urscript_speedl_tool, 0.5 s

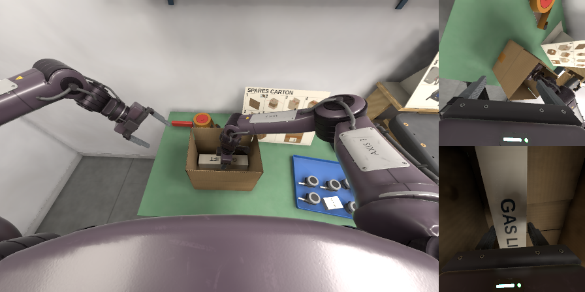R 19 685 343, -14 99 0, -3 0 -100, 67. L -239 446 336, 58 82 -2, 72 -50 48, 110. Base. Head 0 57. Camera 1490, 0 84 54, 100 0 0

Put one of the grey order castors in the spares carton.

speedl(in_tool([-0.015, -0.002, -0.107, 0.00, 0.00, 0.01]), a=5) # right
rq_move(100) # right
speedl(in_tool([0.000, 0.000, 0.000, 0.00, 0.00, 0.00]), a=5) # left
rq_move(0) # left
set_base([0.000, 0.000, 0.000])
set_head([0.00, 0.00])
